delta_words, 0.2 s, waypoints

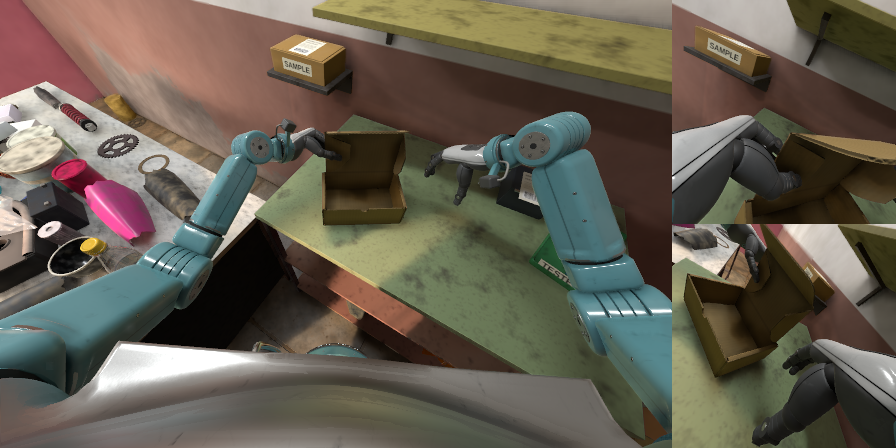R 263 412 376, 0 100 -1, -44 1 90, 88, tips 15 -4 125, 21 98 125, 4 99 125. L 3 400 483, 89 46 -5, 0 -12 -99, 2, tips 15 -29 124, 24 -45 124, 2 -47 124. Base. Head 4 57. Camera 1339, 0 84 54, 100 0 0

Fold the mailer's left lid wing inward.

R up 1 near 1 tipaway 0 open 1t500500500i500499500m500500500 L left 1 up 1 near 1 close 2t503475492i494511494m502507496 B503497508
